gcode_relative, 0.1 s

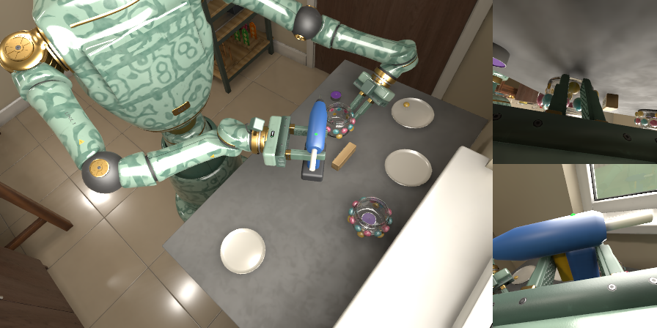R 568 176 1037, 73 69 0, 69 -73 0, 50. L 444 430 821, -7 -70 -71, 100 -9 -1, 18. Base. Camera 852 -113 1625, -50 19 -84, 57 81 -16

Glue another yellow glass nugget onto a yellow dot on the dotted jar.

T1 G91 G1 X0.0 Y0.0 Z0.0 A0.0 B0.0 C0.0 S48.6
T2 G91 G1 X0.3 Y-1.1 Z0.0 A0.0 B0.0 C0.0 S32.8
